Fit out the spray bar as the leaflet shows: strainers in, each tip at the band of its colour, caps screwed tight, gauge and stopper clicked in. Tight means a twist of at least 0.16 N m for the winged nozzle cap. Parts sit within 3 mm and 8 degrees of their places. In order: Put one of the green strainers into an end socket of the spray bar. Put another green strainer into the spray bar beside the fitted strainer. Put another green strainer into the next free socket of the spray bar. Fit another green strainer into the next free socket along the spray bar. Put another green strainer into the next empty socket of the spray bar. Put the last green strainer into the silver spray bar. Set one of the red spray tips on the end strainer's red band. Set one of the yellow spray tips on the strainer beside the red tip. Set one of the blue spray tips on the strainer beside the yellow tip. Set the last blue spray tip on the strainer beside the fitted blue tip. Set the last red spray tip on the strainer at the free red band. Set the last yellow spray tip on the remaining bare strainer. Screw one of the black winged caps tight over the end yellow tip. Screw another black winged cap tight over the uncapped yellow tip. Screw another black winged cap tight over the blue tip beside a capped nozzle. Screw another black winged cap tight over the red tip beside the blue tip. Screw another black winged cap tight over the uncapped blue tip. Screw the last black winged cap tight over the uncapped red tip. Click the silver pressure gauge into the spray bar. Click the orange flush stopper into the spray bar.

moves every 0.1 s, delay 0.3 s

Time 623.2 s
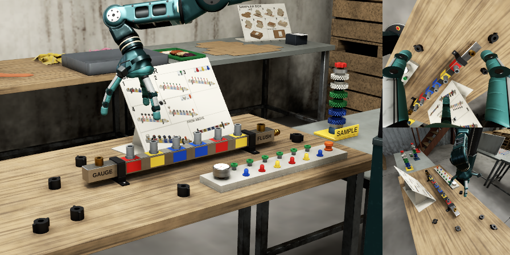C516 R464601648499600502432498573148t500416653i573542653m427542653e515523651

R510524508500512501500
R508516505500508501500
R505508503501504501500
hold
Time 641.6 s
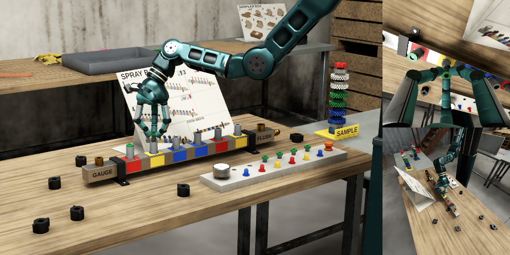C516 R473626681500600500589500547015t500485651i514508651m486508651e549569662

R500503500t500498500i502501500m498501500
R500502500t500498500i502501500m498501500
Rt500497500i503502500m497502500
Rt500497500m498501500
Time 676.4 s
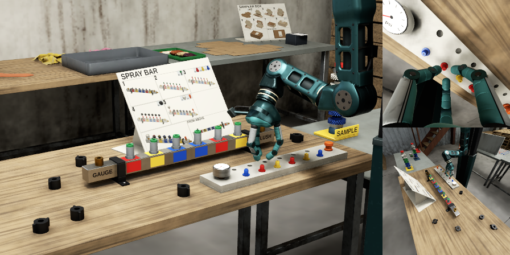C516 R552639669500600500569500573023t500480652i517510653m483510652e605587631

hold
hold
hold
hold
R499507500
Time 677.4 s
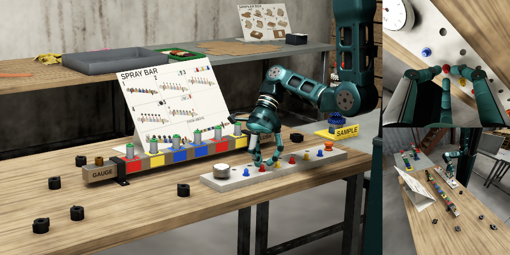C516 R552644668500600500567500574021t500481652i516509653m483510652e606587630

Rt500505500m504498500
Rt500501500i498499499m501500500
Rt500503498i494496496m505497497
Rt500507496i490494494m509495495
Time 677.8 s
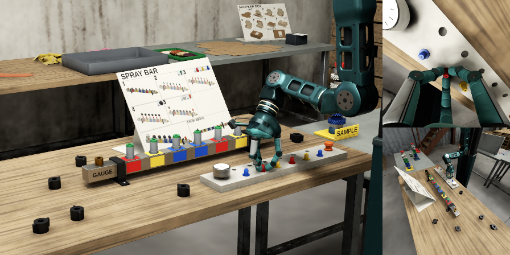C516 R552647668500600500567500574011t500487653i511507653m487507653e606587630

R500499500t500509495i488493492m511494493
R500495500t500507496i490494494m509495495
R499488500t500505497i492495495m507496496
R493480500500502500500
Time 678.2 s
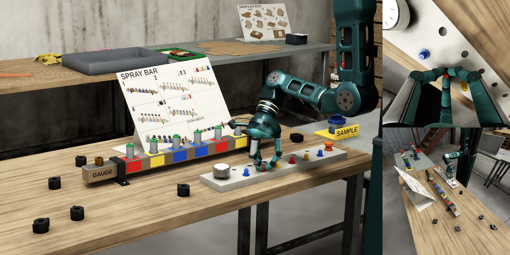C516 R552647668500600500567500574009t500488652i511506653m488507652e606587630

R485474500500505500500i492496496
R471472500500507500500
R458473500500508500500
R450477500500509500500
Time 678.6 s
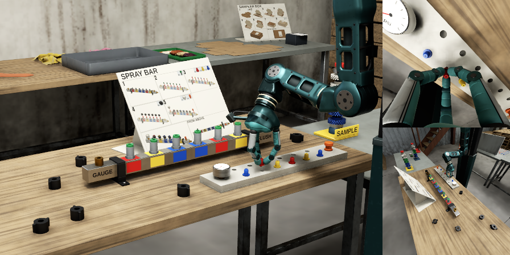C516 R550640668500600500569500573008t500488652i510506652m489507652e606587631

R447482500500510500500
R446486500499510501500
R445488499499509501500t500507497i491494495m508495495
R445491499500509501500i489494494m509495495
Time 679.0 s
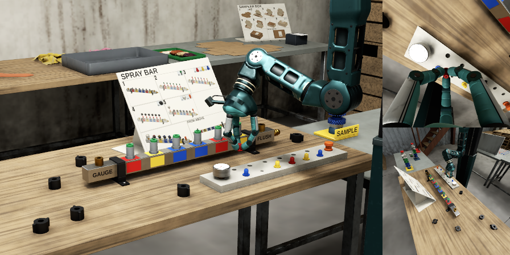C516 R533630669501600500577499564008t500488652i510506652m489507652e599588640

R445492500500509501500t500508497m510494495
R445493500500509501500
R445494500500509501500
R445495500500510500500t500508496m510494494
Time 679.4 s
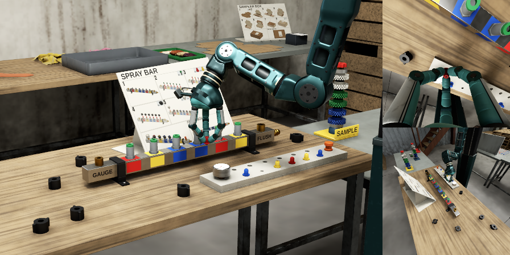C516 R509625669500600500585500552008t500488652i510506652m489507652e582586649

R445495500500510501500
R445495500501509501500
R446496500501509501500
R451496500500508501500
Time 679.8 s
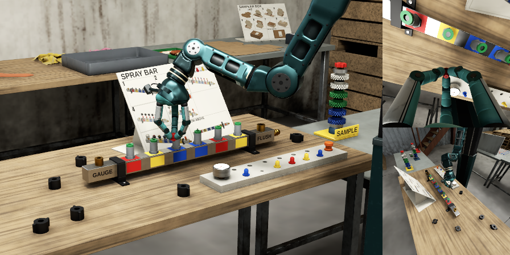C516 R485623669501600500592499540008t500488652i510506652m489507652e564580654

R460497500500507501500
R473498501
R485500501500502501500
R493500501500502501500t500506497i491494495m508495496
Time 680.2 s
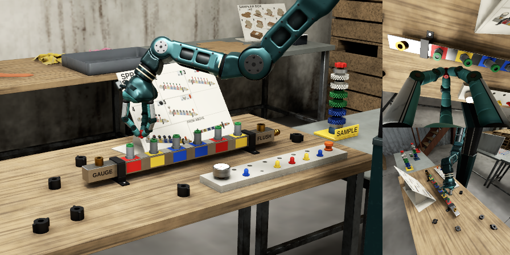C516 R463621669501600500596499528008t500488652i510506652m489507652e545568656

Rt500505497i492495496m507496496
hold
R500500500
hold
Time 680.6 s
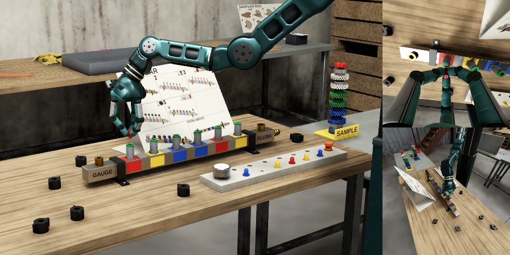C516 R457621669500600500597500524008t500488652i510506652m489507652e537561657

hold
hold
R500506501
R499511501
R499511501
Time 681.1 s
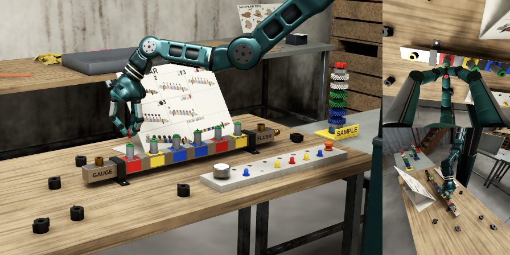C516 R456621669500600500597500524008t500488652i510506652m489507652e538561657

R499509500
R500508500
R500507500t500504498i494496497m505497497
R501504500t500501499i498499499m502499499
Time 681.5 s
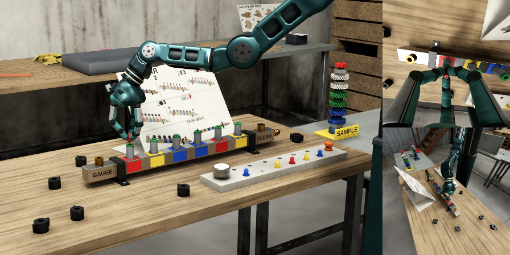C516 R456624670500600500597500524008t500488652i510506652m489507652e537561657

R500502500t500499500i501500500m499500500
R500501500t500499500i501501500m499501500
Rt500498500i502501500m498501500
Rt500498500i502501500m498501500
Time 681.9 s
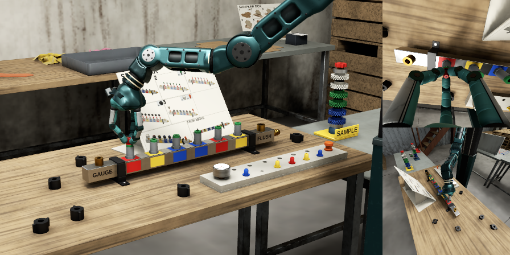C516 R456627670500600500597500524010t500487652i511506653m488507652e537560657

Rt500495500i506503500m496503500
Rt500495500
hold
R500499500
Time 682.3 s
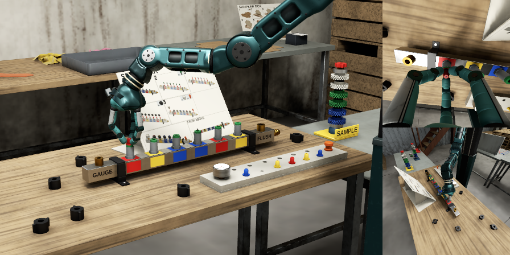C516 R456627670500600500597500524014t500485652i513507653m486508652e537560657

R500495500
R501489500
R503481500500499500500
R508476501500498500500
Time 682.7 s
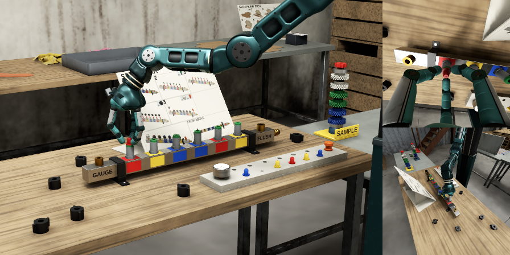C516 R456627670500600500597500524023t500480652i518510653m483510652e537560657

R520476502500497500500
R534480503500497499500
R545487504500496499500
R551493505500496499500
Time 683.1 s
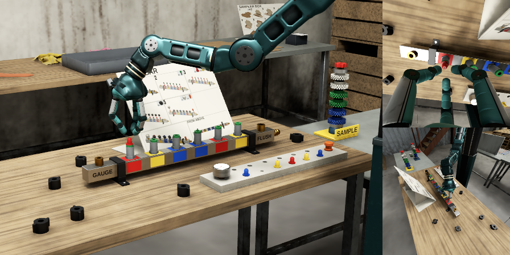C516 R458618670499600500597501526024t500480652i518510653m483510652e539562657

R554500504500496499500
R554505504500495499500
R554509505499495499500
R554511505499495499500
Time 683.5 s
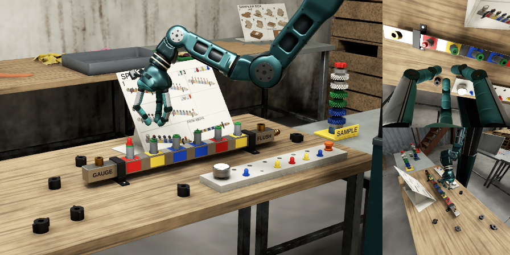C516 R478613671499600500595500531024t500480652i518510653m483510652e552573656

R553513505500495499500
R552514504500496499500
R551515504500496499500
R551517504500495499500
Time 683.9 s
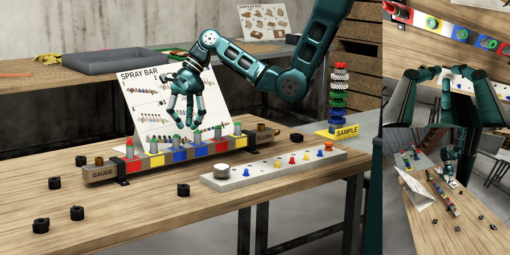C516 R501617673500600500592500538024t500480652i518510653m483510652e571583653

R551518504500495500500
R551518504500495500500
R550519505500496499500
R550520505500496499500
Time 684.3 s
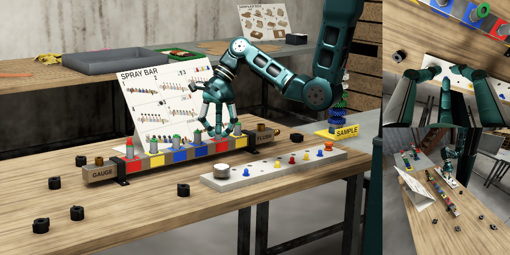C516 R523624674500600500590500545024t500480652i518510653m483510652e588587647

R550520505500495499500
R548519504500495499500
R543518504501496499500
R535515504501497499500
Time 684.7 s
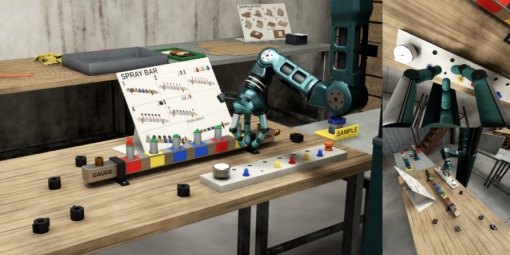C516 R545632675499600500586501550024t500480652i518510653m483510652e601588637

R524510502500498499500
R513506501
R506503501500499499500
R503502501
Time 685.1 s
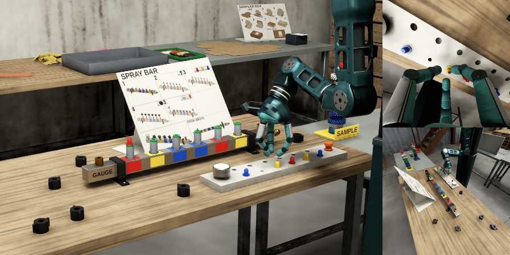C516 R562639677499600500584501555024t500480652i518510653m483510652e604586627

hold
hold
hold
hold
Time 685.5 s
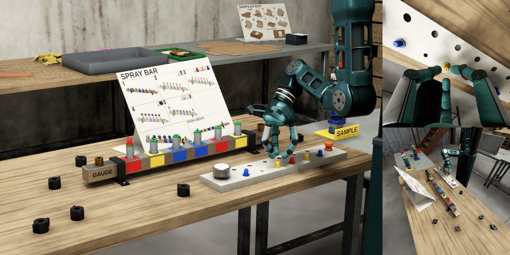C516 R565640677500600500583500556024t500480652i518510653m483510652e603586625

hold
R500507501
R501514501t500502500i497498499m502499500
R501515500t500504500i495497499m504498500
R500513499i495497500
R500508499t500504500i496498500m504498500
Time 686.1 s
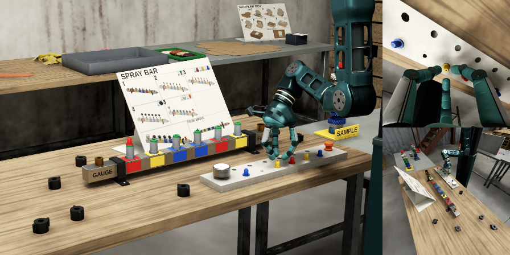C516 R565642677500600500583500556024t500480652i518510653m483510652e603586626

R500504500t500504500i496498500m504498500
Rt500504500i496497500m504498500
Rt500504500m504498500
Rt500501499i497498498m502499498
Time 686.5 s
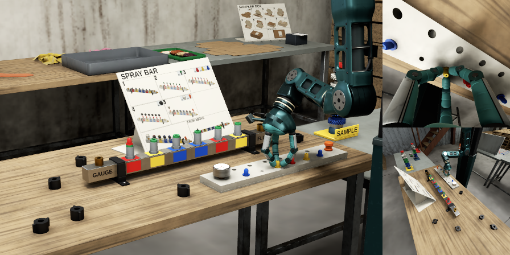C516 R565646677500600500583500556014t500485652i513507653m487508652e603586625

Rt500504497i493496495m506496496
R500500500t500507496i489494493m510494494
R500495500t500508496
R499489500
R494481500
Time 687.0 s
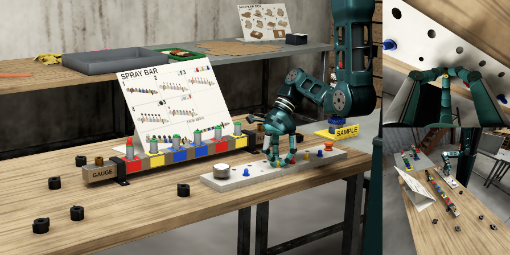C516 R565647677500600500583500556010t500486652i511506652m488507652e603586625

R486474501
R473472501
R461473501
R452477501
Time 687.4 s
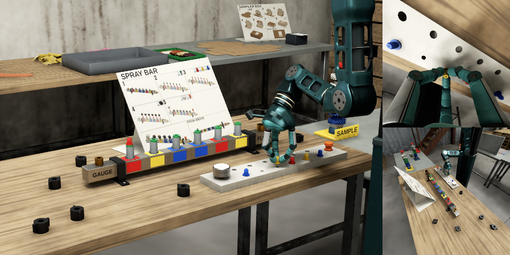C516 R564642677500600500583500556008t500487651i510506652m489506652e604586626

R449482502
R448486502
R447488501
R447490501
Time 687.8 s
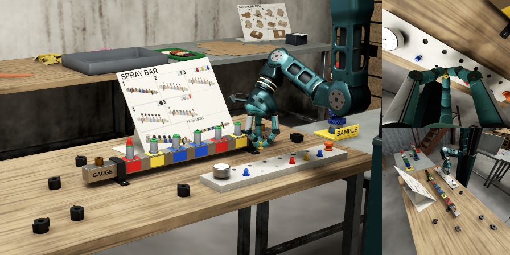C516 R549631678500600500583500556008t500487651i510506652m489506652e601588636

R447492501
R446493502
R446494501
R446494502
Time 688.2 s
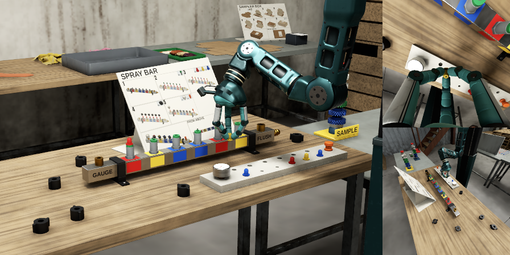C516 R526626679501600500583499556008t500487651i510506652m489506652e589587648

R447495501
R447495501
R448496502
R454496502
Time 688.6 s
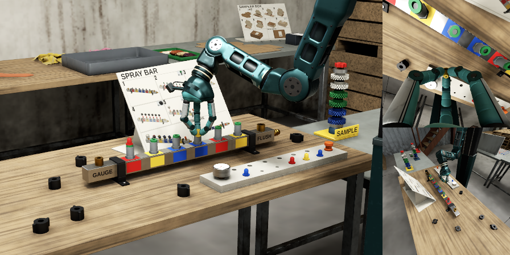C516 R503623680501600500583499556008t500487651i510506652m489506652e572582657

R462497501
R475498501
R486499501
R494499501
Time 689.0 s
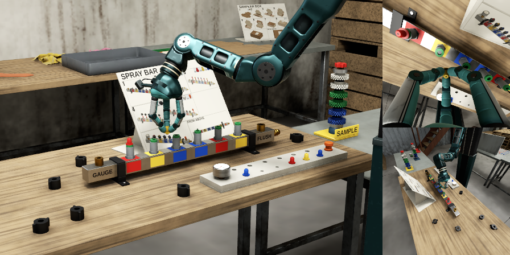C516 R481621680501600500583499556008t500487651i510506652m489506652e554573662

R497499500
R499500500
hold
hold
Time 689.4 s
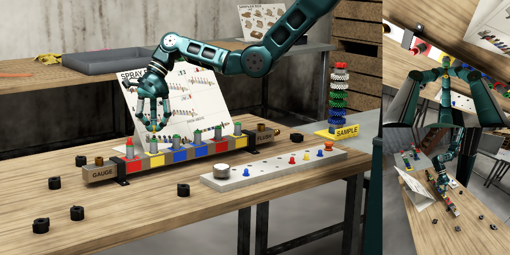C516 R473621681500600500583500556008t500487651i510506652m489506652e547568664

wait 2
R501506500
R501512501
R501513501
R500510500
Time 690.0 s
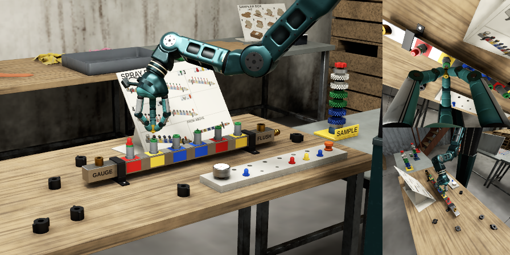C516 R473621681500600500583500556008t500487651i510506652m489506652e547568664

R500507500
R500506500t500505498i493495496m507495496
R500504500t500502499i498498499m502498499
Rt500499500i501500500m499500500
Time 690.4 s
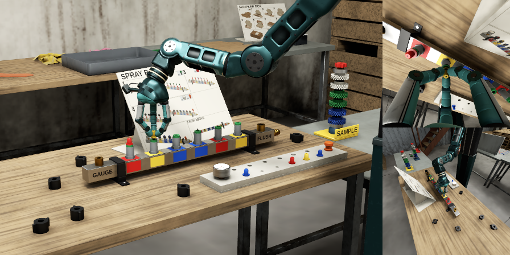C516 R473625681500600500583500556008t500487651i510506652m489506652e548568664

R500501500t500499500i501501500m499501500
Rt500498500i502501500m498501500
Rt500497500i502501500m498501500
Rt500495500i505503500m496502500
Rm496502500
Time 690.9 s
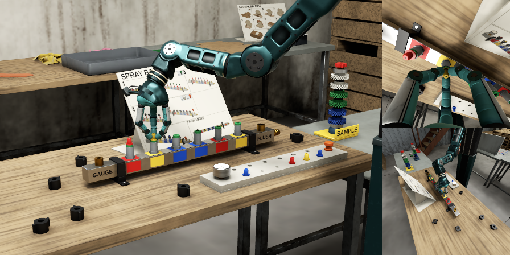C516 R473627681500600500583500556011t500486652i512507652m488507652e548568664

hold
R500499500
R500495500
R500489500t500499500
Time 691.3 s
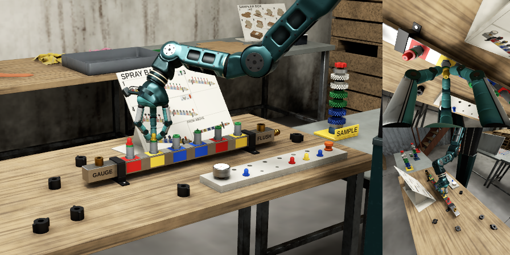C516 R473627681500600500583500556019t500481652i515509652m485509652e548568664

R503482499500499500500
R508477498500498500500
R519477495500497500500
R531480491500496500500i501500500
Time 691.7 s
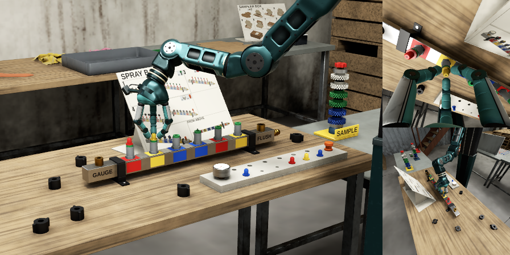C516 R473625681500600500583500556022t500480652i517510652m483510652e548568664

R543489487500495499500
R549497486500495499500
R551505485500495499500
R550511485500495499500
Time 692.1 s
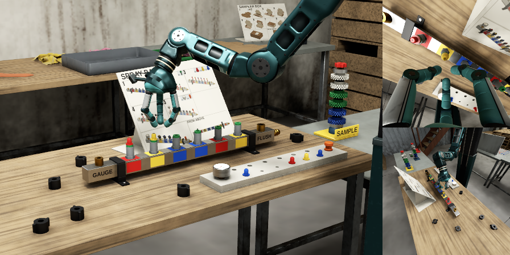C516 R481616679499600500580500559023t500480652i517510652m483510652e553573662

R549517486500494499500
R547521486499494499500
R546524486499495499500
R545526487500495500500
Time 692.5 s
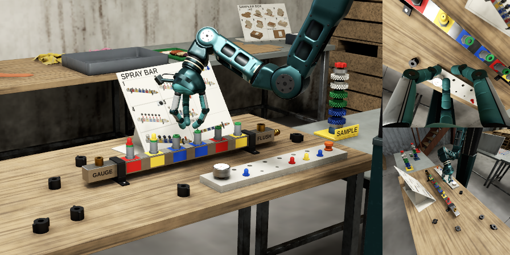C516 R501617672500600501576500565023t500480652i518510652m483510652e570582655

R543527487500495500500
R541528487500495499500
R536526488500495499500
R530521491500496500500
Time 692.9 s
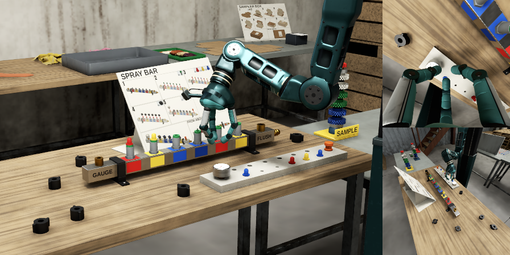C516 R521627666500600500570500571023t500480652i518510652m483510652e589587646

R520514494500498500500
R511509497
R505505498500499499500
R502502499
